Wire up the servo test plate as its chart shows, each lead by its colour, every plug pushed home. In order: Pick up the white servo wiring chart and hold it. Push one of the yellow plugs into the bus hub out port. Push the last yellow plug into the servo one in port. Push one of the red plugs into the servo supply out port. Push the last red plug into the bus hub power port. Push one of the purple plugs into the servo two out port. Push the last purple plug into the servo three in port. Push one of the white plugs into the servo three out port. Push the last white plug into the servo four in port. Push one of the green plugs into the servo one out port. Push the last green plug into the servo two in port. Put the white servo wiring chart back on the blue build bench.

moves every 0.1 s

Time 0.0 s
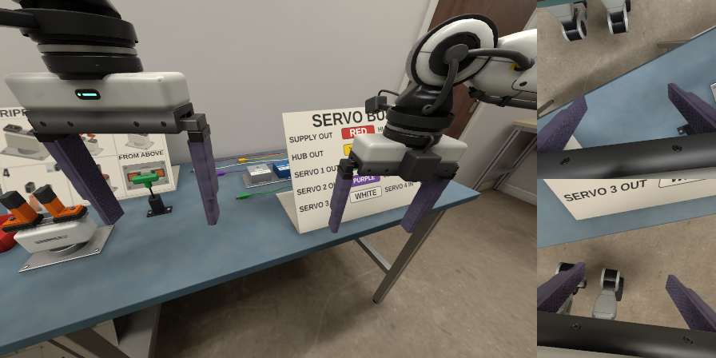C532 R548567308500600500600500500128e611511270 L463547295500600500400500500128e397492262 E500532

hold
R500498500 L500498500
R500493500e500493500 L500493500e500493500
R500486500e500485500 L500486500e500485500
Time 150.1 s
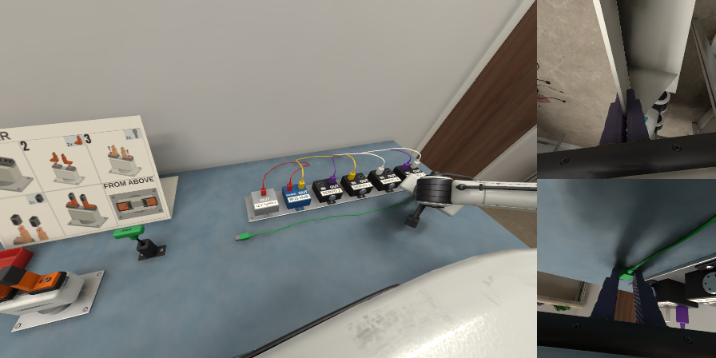C546 R632620343561564547439500579015e633534266 L361635163553585497463527589003e384532155 E480546

hold
R501501500
hold
hold
R499498499
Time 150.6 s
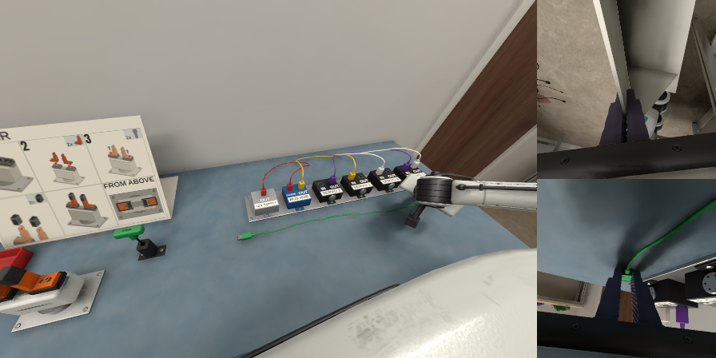C546 R632620343561564546439500580015e633534266 L361635163553585497463527589003e384532155 E480546

R496494497
R492487494
R489480491500501501500
R487472490501503503500e504496485
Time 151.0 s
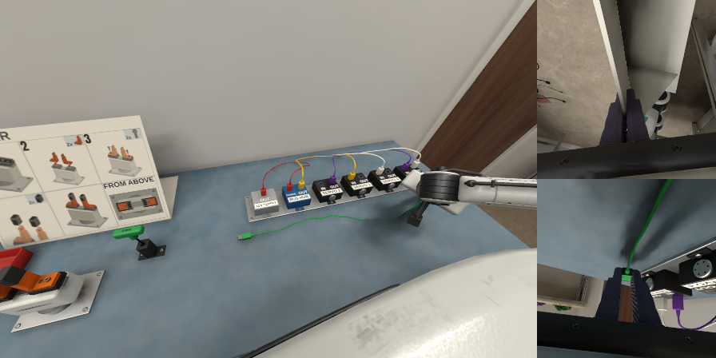C546 R628612340560565546440499580015e633532264 L361635163553585497463527589003e384532155 E480546

R486466490502506506500
R487463491503508509500
R489463492504510511500
R490467494504511512500
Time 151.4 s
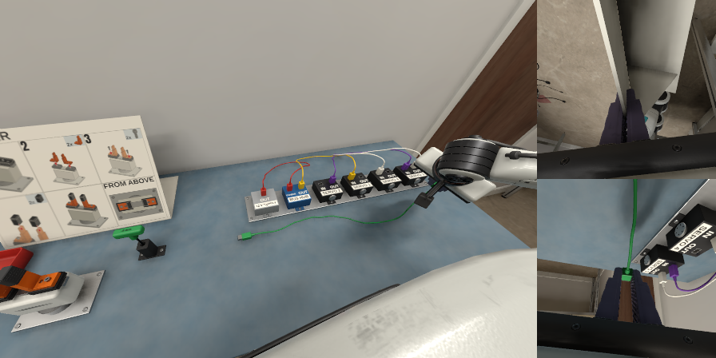C546 R622596336556571542452486587015e635530256 L361635163553585497463527589003e384532155 E480546

R490472496504512513500
R489478497505513513500
R489483498505513513500
R488487498505512514500
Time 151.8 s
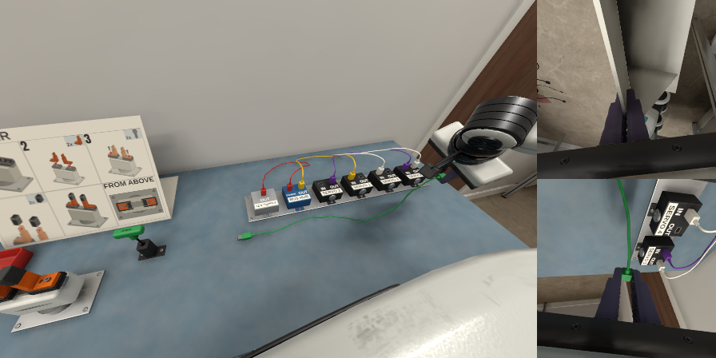C546 R617587335548579537474472592015e635531254 L361635163553585497463527589003e384532155 E480546

R487489499505512514500
R487491500505512513500
R486494501505512513500
R485496502505512514500
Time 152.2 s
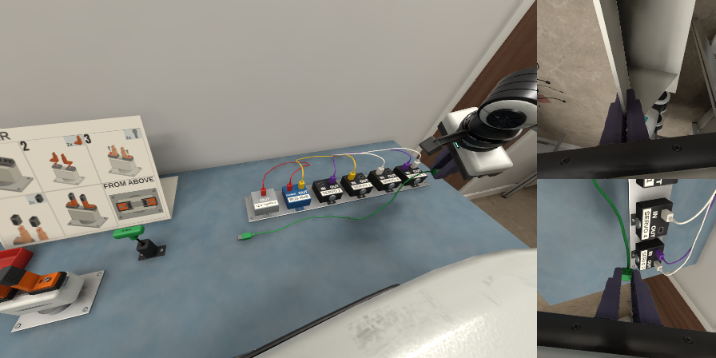C546 R611583335538585536498462592015e635532254 L361635163553585497463527589003e384532155 E480546

R485498502504512514500
R485499503505512514500
R484500504505512514500
R484500505505512513500
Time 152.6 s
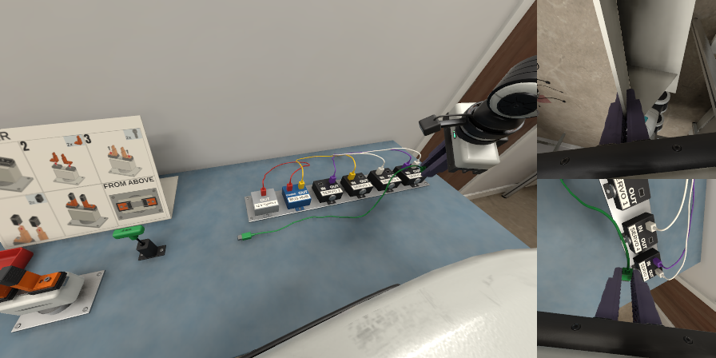C546 R604583336526590536524458587015e635533255 L361635163553585497463527589003e384532155 E480546

R484500506505512513500
R484500507505512514500
R484500508505512514500
R484501509505512514500e500505502
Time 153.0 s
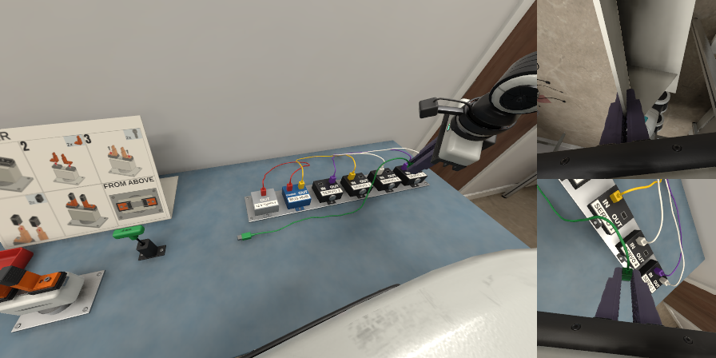C546 R597583339515591539546459579015e635534256 L361635163553585497463527589003e384532155 E480546

R484502510505512514500
R485503510505512514500
R486505510505512513500
R487507511505512513500
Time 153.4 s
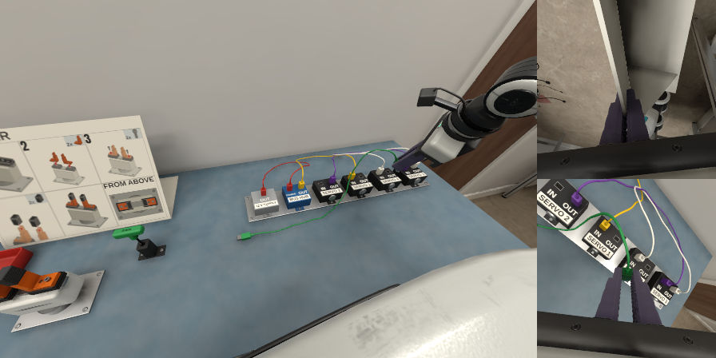C546 R591584343504590544568465565015e635535256 L361635163553585497463527589003e384532155 E480546

R488510512505511514500
R489511513505512514500
R488511513505512514500
R488511513506512514500
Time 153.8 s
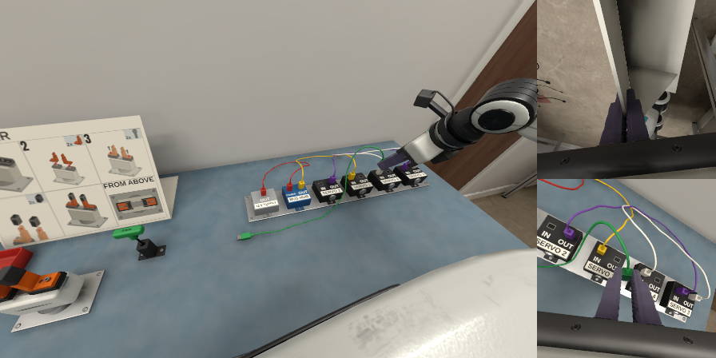C546 R584589350493585552586479546015e635535256 L361635163553585497463527589003e384532155 E480546

R490510514506512513500
R491509514505511513500
R492510513504510512500
R494513510504509510500
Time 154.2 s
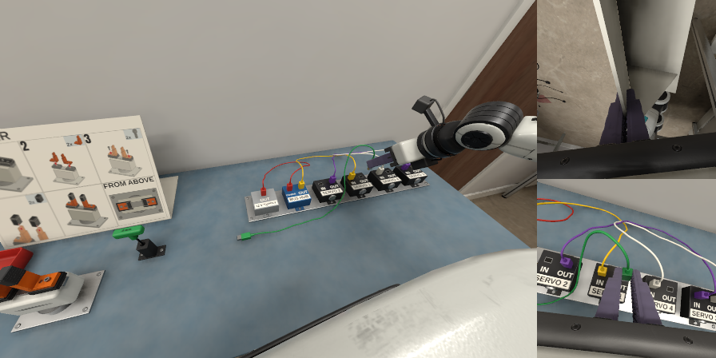C546 R580594355487580559595494529015e635535256 L361635163553585497463527589003e384532155 E480546

R496516508503507508500
R498517505502504505500
R499516503501502503500
R500512501
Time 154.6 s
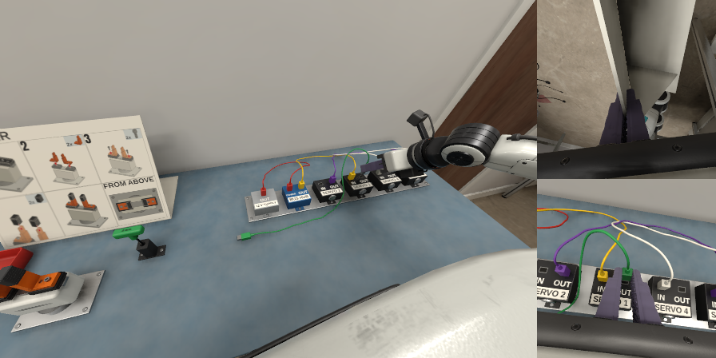C546 R579601357485577562597500524015e635535257 L361635163553585497463527589003e384532155 E480546

R500508500
R500504500
hold
R501500500500501500500
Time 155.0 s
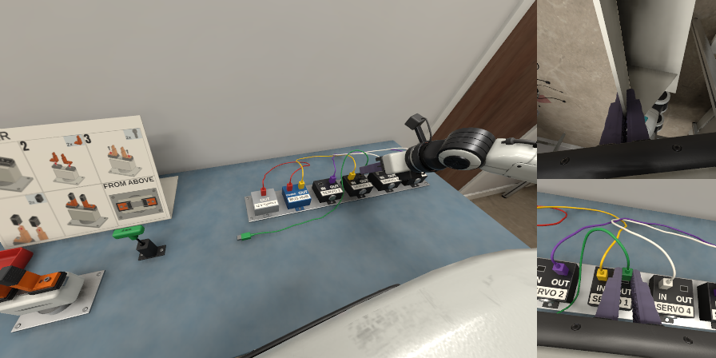C546 R579603358485577562597500524015e635535257 L361635163553585497463527589003e384532155 E480546

hold
R500500500
hold
R499501500
R499503500
R500505500
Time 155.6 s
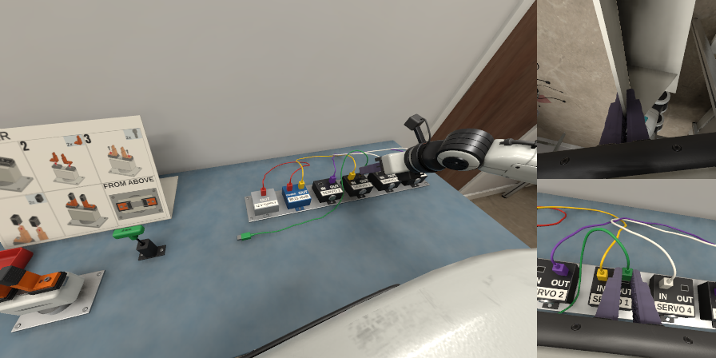C546 R579603358485577562597500523015e635535258 L361635163553585497463527589003e384532155 E480546

R501505500
R501505500
R500505500
R500506499
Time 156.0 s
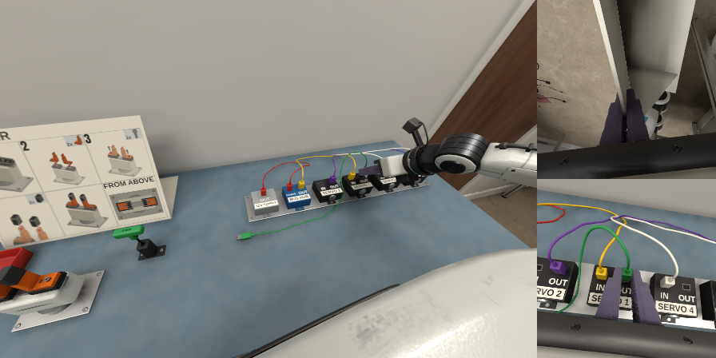C546 R579605358485577562597500523015e635535258 L361635163553585497463527589003e384532155 E480546

R500507499
R500508500
R500509500
R500510500
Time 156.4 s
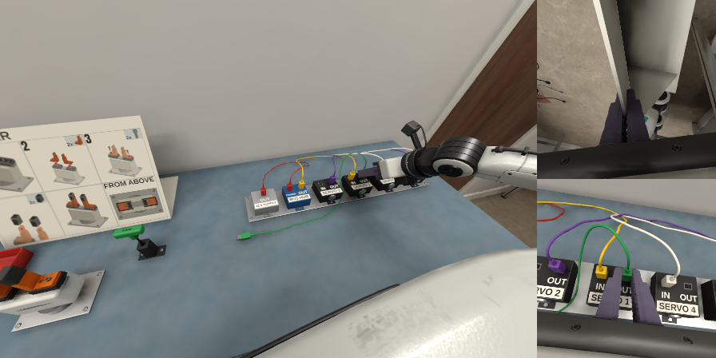C546 R580606358485576563597500523015e635535259 L361635163553585497463527589003e384532155 E480546

R500511500
R500513500
R500513500
R500511499
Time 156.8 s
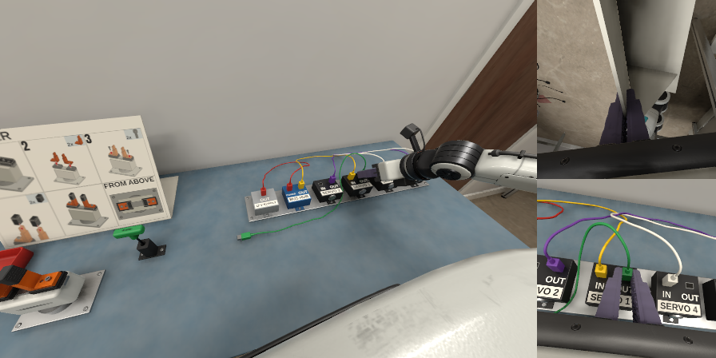C546 R580608358485576564597500523015e634535259 L361635163553585497463527589003e384532155 E480546

hold
hold
R500506500498500500500
R500501500499500500513e501504499
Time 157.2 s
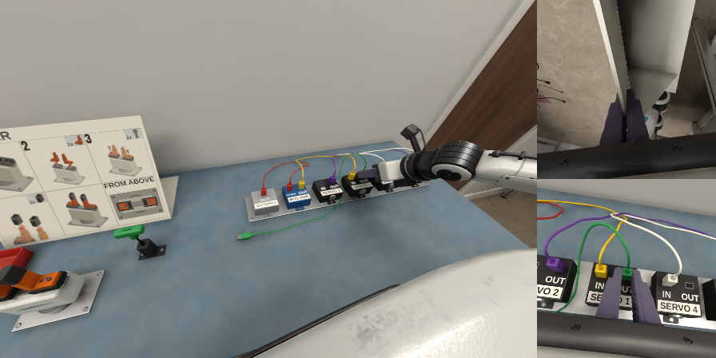C546 R580608358485575564597500523015e635535258 L361635163553585497463527589003e384532155 E480546

R500500500
hold
hold
hold
hold
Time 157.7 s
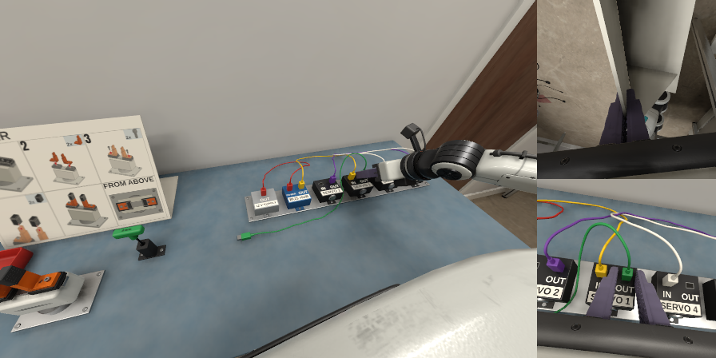C546 R579608357485576563597500523028e635536258 L361634163553585497463527589003e384532155 E480546

R500499499
R501496496
R502491493
R501486488499501501500
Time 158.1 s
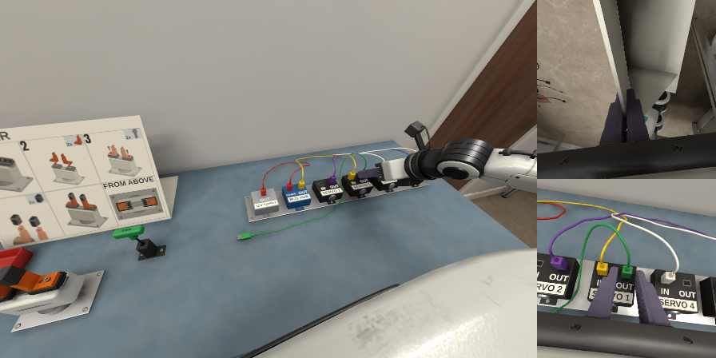C546 R580605355485576563597500522028e635536256 L361635163553585497463527589003e384532155 E480546

R500482484497502502500
R497478482494504503500
R493477481492506505500
R489479481490508507500
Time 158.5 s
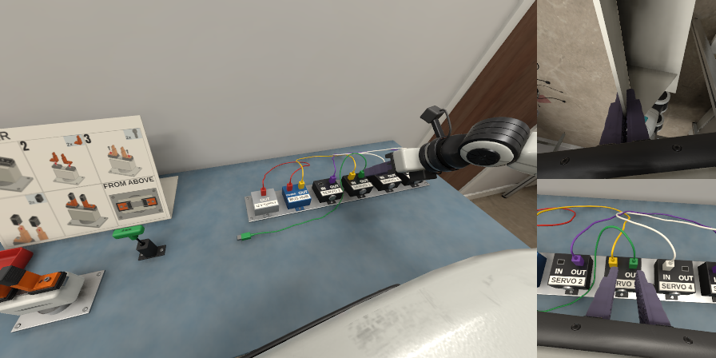C546 R578595347485581557599508515028e635535250 L361635163553585497463527589003e384532155 E480546

R486481482487509508500
R483483483486510508500
R481485483486510509500
R480487482486510509500
